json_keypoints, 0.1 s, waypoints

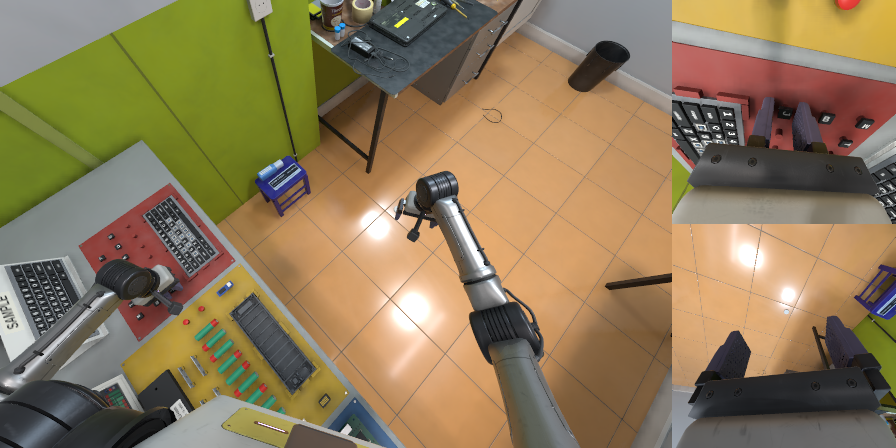R 565 -139 58, 0 0 -100, 0 100 0, 94. L 183 493 21, 0 0 -100, -85 52 0, 26. Camera 214 14 773, 35 9 -93, 26 -97 0
{"right": {"points": [564.9, -139.3, 178.4, 565.0, -196.4, 58.5, 565.0, -82.4, 58.4]}, "left": {"points": [183.2, 492.8, 141.5, 163.4, 504.5, 21.5, 202.8, 480.7, 21.5]}}

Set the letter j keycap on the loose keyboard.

{"right": {"points": [564.8, -138.9, 179.1, 564.4, -196.0, 59.1, 565.3, -82.0, 59.0]}, "left": {"points": [183.2, 493.1, 142.5, 169.9, 500.5, 22.5, 195.7, 485.1, 22.5]}}
